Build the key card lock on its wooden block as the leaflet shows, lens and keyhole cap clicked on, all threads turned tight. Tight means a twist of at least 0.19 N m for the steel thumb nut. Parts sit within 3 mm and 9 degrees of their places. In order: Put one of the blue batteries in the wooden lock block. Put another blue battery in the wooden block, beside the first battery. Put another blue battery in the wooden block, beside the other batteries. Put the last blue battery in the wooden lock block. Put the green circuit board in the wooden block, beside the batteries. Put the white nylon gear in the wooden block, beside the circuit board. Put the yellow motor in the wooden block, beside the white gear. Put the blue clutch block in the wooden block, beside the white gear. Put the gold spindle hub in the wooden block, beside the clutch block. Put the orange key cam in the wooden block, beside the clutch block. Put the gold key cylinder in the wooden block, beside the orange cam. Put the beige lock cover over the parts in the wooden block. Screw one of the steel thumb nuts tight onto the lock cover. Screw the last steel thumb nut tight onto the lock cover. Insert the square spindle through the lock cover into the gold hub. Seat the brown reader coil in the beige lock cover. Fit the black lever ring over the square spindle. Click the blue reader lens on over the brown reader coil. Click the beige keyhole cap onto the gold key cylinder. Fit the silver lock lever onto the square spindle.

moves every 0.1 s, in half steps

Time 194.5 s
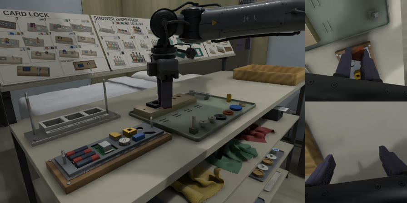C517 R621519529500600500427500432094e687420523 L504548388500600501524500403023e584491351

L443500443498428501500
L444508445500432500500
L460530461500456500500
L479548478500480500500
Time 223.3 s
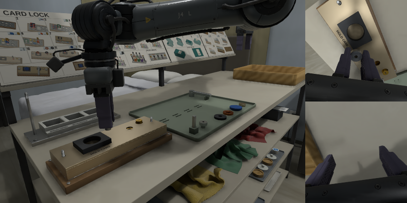C517 R621519529500600500427500432094e687420523 L469548356500600501494499600024e551487360

L414498444498470501500
L416498445498470501500e414456509
L430502454498474501500
L453512469498484501500
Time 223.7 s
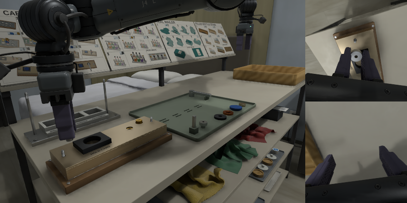C517 R621519529500600500427500432094e687420523 L450549344501600501470499596024e532477363

L476518484498492501500
L491516495
L499508498
L500502500
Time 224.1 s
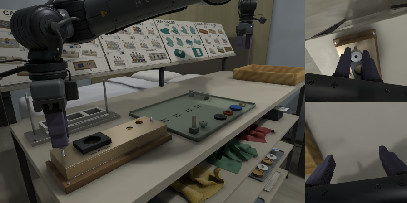C517 R621519529500600500427500432094e687420523 L448552342500600500468500595024e527474363

hold
hold
L497504497
L496508495
L497510497
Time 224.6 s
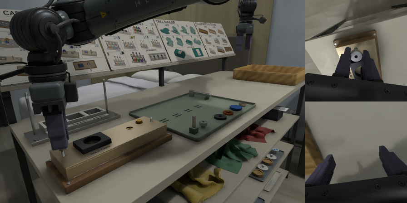C517 R621519529500600500427500432094e687420523 L448553342500600500469500595024e527474363

L499514498
L500516500
L500512500
L500506500
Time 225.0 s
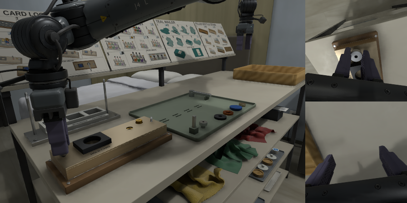C517 R621519529500600500427500432094e687420523 L448555342500600500469500595024e526473363

hold
hold
L499502498498546501500
L499502498498592501500
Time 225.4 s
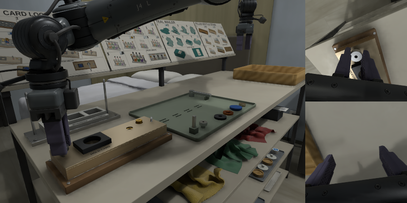C517 R621519529500600500427500432094e687420523 L448556342500600500492500600024e527474363

L499502498500606500500
L499502498500606500500
L499502498498608501500e527518473
L499502498498608501500
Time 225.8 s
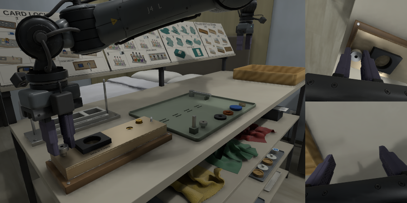C517 R621519529500600500427500432094e687420523 L448556342500600500567500574024e533478357

L499502498498608501500
L499502498498610501500
L497502497498608501500
L497502497498608501500
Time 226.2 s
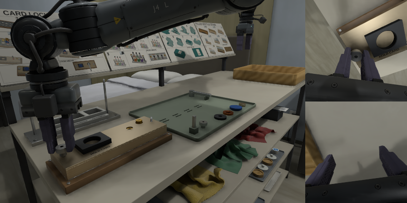C517 R621519529500600500427500432094e687420523 L448556342500600500600500501024e535479353

L497502497498608501500
L497502497498608501500
L497502497498608501500e489490468
L497502497498608501500
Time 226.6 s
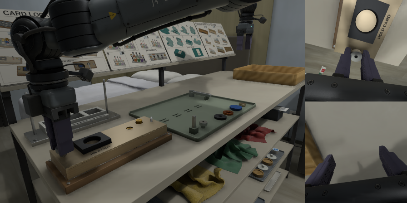C517 R621519529500600500427500432094e687420523 L448556342501600500569500427024e534478347

L496502498498608501500
L496502498498608501500
L496502498500608503500
L496502498501608502500
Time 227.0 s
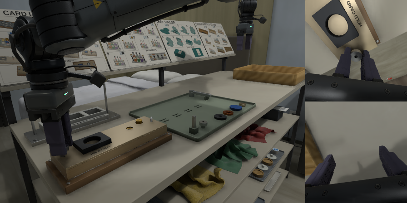C517 R621519529500600500427500432094e687420523 L448556342500600500504500400024e530474341

L496502498498608501500
L496502498498608501500
L496502498498608501500
L497500500498608501500
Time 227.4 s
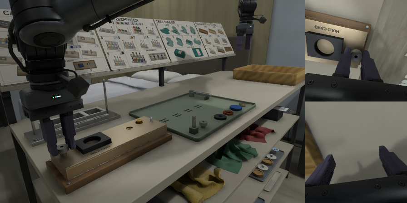C517 R621519529500600500427500432094e687420523 L448556342500600500429500430024e524468335

L497500500498608501500
L497500500500608500500
L497500500500608500500
L497500500500608503500
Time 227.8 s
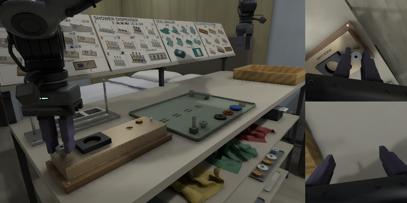C517 R621519529500600500427500432094e687420523 L448556342500600500401500515024e519462332

L498500501500608503500
L498500501500606500500
L498500501500606500500
L498500501500606500500
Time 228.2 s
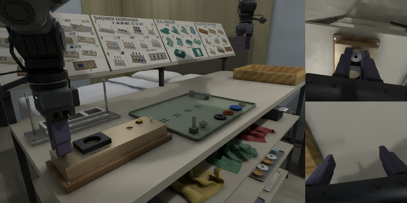C517 R621519529500600500427500432094e687420523 L448556342500600500444500583024e516457331

L500500500500606500500
L500500500500608500500
L500500500500608500500e494492499
L500500500500598500500
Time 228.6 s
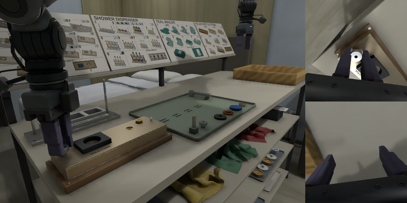C517 R621519529500600500427500432094e687420523 L448556342500600500522500598024e514455331

L499500498500560500500
hold
L499500498500502500500
hold
L499500498500500500510
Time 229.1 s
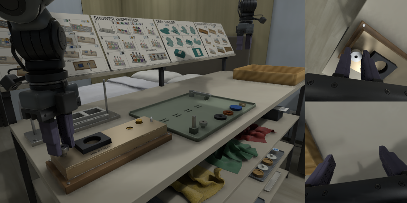C517 R621519529500600500427500432094e687420523 L448556342500600500539500592024e513454331

L499500498500500500507
hold
hold
hold
hold
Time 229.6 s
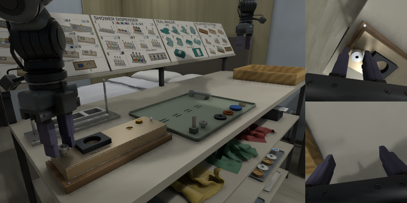C517 R621519529500600500427500432094e687420523 L448556342500600500539500592031e513454331

L501502502500492500500
L500502500500454500500
L500500500500414500500
L502500499500396500500
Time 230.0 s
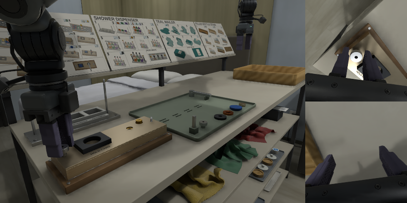C517 R621519529500600500427500432094e687420523 L448556342500600500505500600031e514455332

L502500499498394501500
L500500500498394501500
L500500500500394500500
L500500500500392500500e515520506
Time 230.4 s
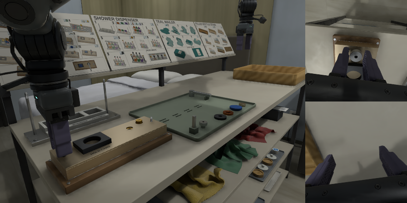C517 R621519529500600500427500432094e687420523 L448556342500600500438500579031e516458331

L500502500500394500500
L500502500500394500500
L497500500500394500500
L500500500500394500500
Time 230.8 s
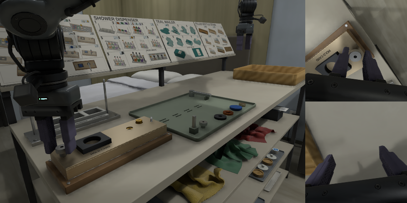C517 R621519529500600500427500432094e687420523 L448556342500600500400500497031e519462333

L503500500500394500500e523528509
L500500500500394500500
L500502500500394500500
L498500501498396501500
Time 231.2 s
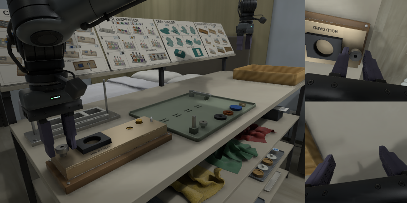C517 R621519529500600500427500432094e687420523 L448556342500600500427500432031e524468335

L500500500500394500500
L500500500500394500500
L500500500500394500500
L500500500500394500500
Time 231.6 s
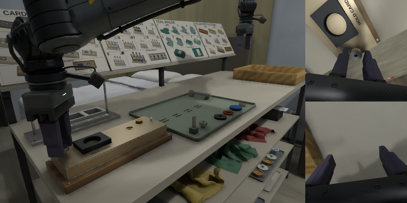C517 R621519529500600500427500432094e687420523 L448556342500600500511500401031e530474340

L500502500500394500500
L500500500498396501500
L498500501497396500500
L498500501500394500500
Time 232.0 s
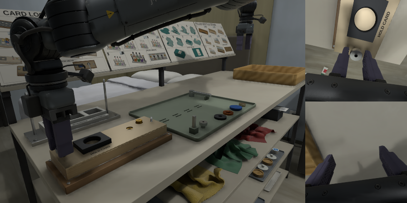C517 R621519529500600500427500432094e687420523 L448556342500600500573500432031e534478347

L498498501498394501500
L503500500497396500500
L500502500500396500500
L498500501500394500500
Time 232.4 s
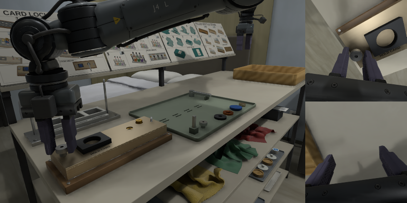C517 R621519529500600500427500432094e687420523 L448556342501600500600499508031e535479353

L499498498498394501500
L500500500498396501500
L500502500499396498500e487492519
L498500501499394498500
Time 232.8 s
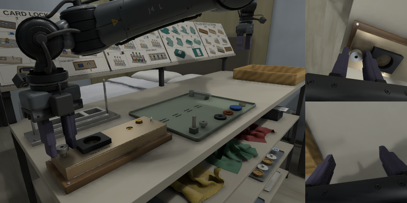C517 R621519529500600500427500432094e687420523 L448556342500600501554499584031e533478358

L499498498500394500500
L500500500500394500500
L500500500499402498500
L499498498499442498500
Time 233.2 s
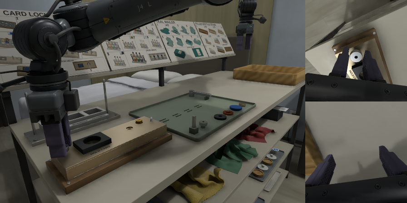C517 R621519529500600500427500432094e687420523 L448556342500600501485499599031e527474363

L499500498497482500500
hold
L501500502500500500484
hold
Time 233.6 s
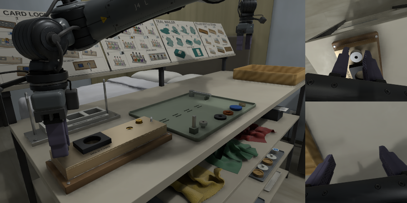C517 R621519529500600500427500432094e687420523 L448556342500600500468500595031e526473364

hold
hold
hold
hold
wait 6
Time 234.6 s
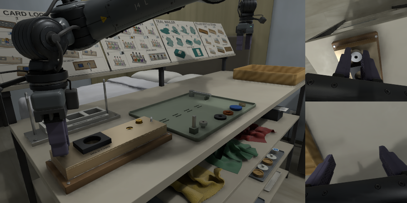C517 R621519529500600500427500432094e687420523 L448556342500600500468500595024e526473364

L500500497500546500500e518514485
L500500497500592500500
L500500497500608500500
L500500497500608500500
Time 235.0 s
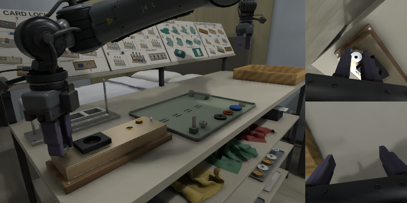C517 R621519529500600500427500432094e687420523 L448556342500600501512499599024e530476360

L500500497498608501500
L500500497498608501500
L499500496498608501500
L499500496498608501500
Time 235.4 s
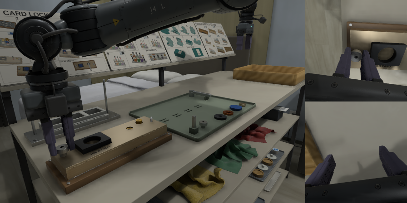C517 R621519529500600500427500432094e687420523 L448556342500600501581500558024e534479355

L499500496498608501500
L499500496498608501500
L499500496498606501500e499498467
L498500494498608501500
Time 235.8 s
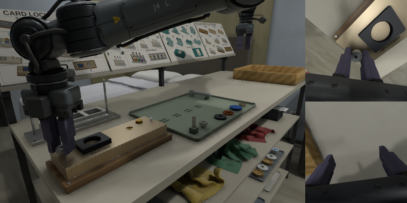C517 R621519529500600500427500432094e687420523 L448556342501600501596500470024e535479350

L498500494498608501500
L496500495498608501500
L496500495498608501500
L496500495498608501500
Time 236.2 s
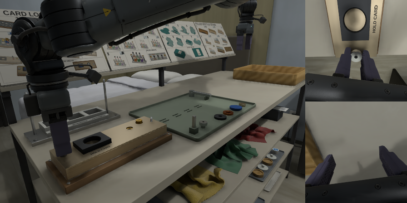C517 R621519529500600500427500432094e687420523 L448556342501600500552500414024e532476344

L496500495500608503500
L495500497500606503500
L496500498498608501500
L496500498498608501500
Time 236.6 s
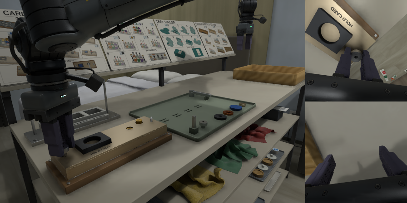C517 R621519529500600500427500432094e687420523 L448556342500600500463500407024e527471337

L496500498500608500500
L496500498500608500500
L497500500501608502500
L497500500501608502500
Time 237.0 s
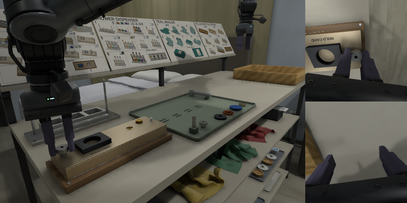C517 R621519529500600500427500432094e687420523 L448556342500600500407500464024e522465333

L497498500498608501500
L497498500498608501500
L498498501500606500500
L500498500500606500500
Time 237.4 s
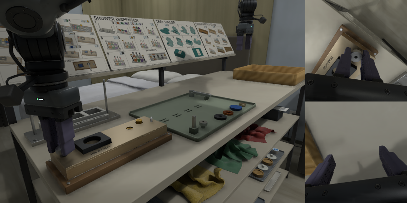C517 R621519529500600500427500432094e687420523 L448556342500600500410500544024e517459332

L500498500500606500500
L500498500500606500500
L500498500500606500500
L502498499500606500500
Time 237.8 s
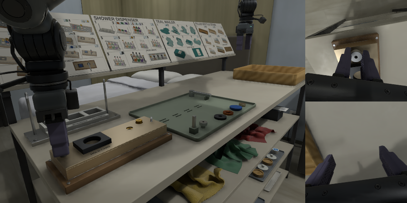C517 R621519529500600500427500432094e687420523 L448556342500600500471500596024e514456331

L502498499500608500500e493490498
L502498499500600500500
L500498497500560500500
L502498496499520498500
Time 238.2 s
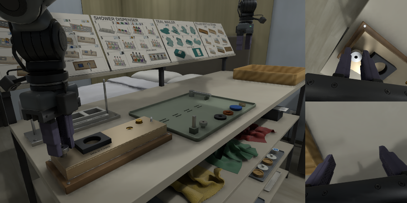C517 R621519529500600500427500432094e687420523 L448556342500600500538500593024e513454331

hold
hold
L502498496500498500510
L502498496500498500508
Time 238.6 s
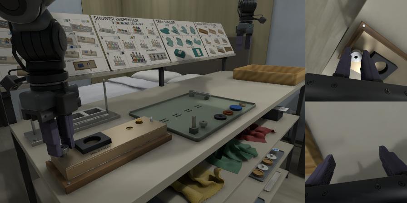C517 R621519529500600500427500432094e687420523 L448556342500600500539500592024e513454331

hold
hold
hold
hold
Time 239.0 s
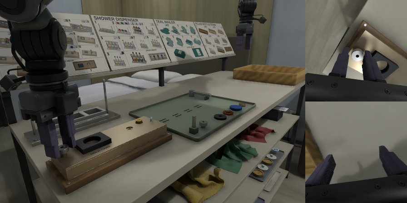C517 R621519529500600500427500432094e687420523 L448556341500600500539500592032e513453330

hold
hold
L500502500500492500500
L498502501500454500500
L498500501500414500500
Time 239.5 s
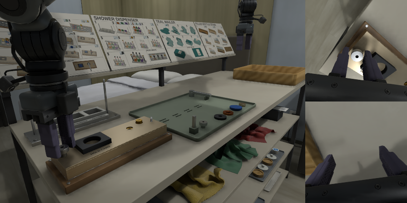C517 R621519529500600500427500432094e687420523 L448556342500600500524500597032e513454331

L500500500500398500500
L502500499500394500500
L500500500500394500500e514520501
L500500500500394500500
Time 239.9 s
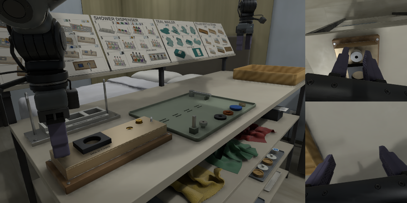C517 R621519529500600500427500432094e687420523 L448556342500600500446500584032e516457331

L500500500500394500500
L500500500500394500500
L500500500500394500500
L500500500500394500500
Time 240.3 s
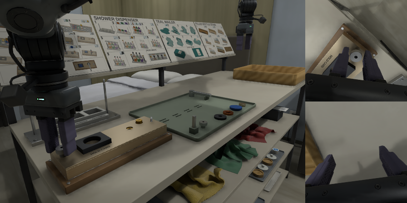C517 R621519529500600500427500432094e687420523 L448556342500600500404500528032e519461332

L500500500500394500500e518524509
L500502500500394500500
L501502502500394500500
L498500501500394500500
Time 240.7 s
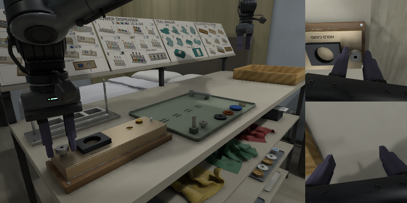C517 R621519529500600500427500432094e687420523 L448556342500600500420500440032e523466334

L500500500500394500500
L500500500500394500500e528532524
L500500500500396500500
L501500502500396500500
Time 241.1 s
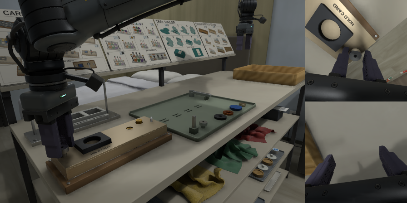C517 R621519529500600500427500432094e687420523 L448556342500600500490500401032e528472339

L500500500498394501500
L500502500498394501500
L500502500500394500500
L498500501500394500500
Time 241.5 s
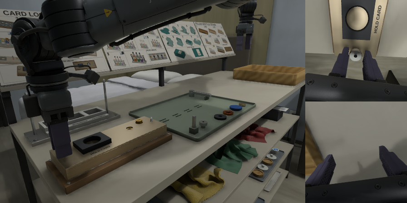C517 R621519529500600500427500432094e687420523 L448556342500600500567500425032e533477345

L498498501500396500500
L498498501500396500500
L500500500499396498500
L499500498497394500500
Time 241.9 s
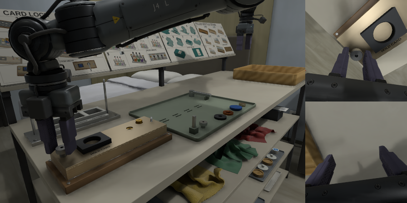C517 R621519529500600500427500432094e687420523 L448556342501600501600499497032e535479351

L500500500498394501500
L500500500498396501500
L500500500500396500500e491494518
L498500501500396500500
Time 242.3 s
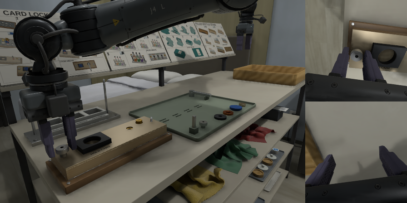C517 R621519529500600500427500432094e687420523 L448556342500600501570500572032e534479356

L500500500499394498500
L500500500499394498500
L499500498499394498500e475484520
L499500498499402498500
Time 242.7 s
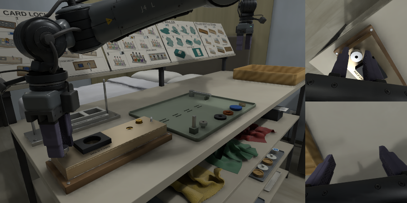C517 R621519529500600500427500432094e687420523 L448556342500600501495499600032e529475361

L500500500498440501500
hold
L503500500499500498500
L500500497499502498483
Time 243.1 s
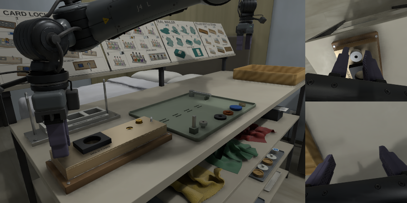C517 R621519529500600500427500432094e687420523 L448556342500600500468500595032e527474363

L499500498500500500500
hold
hold
hold
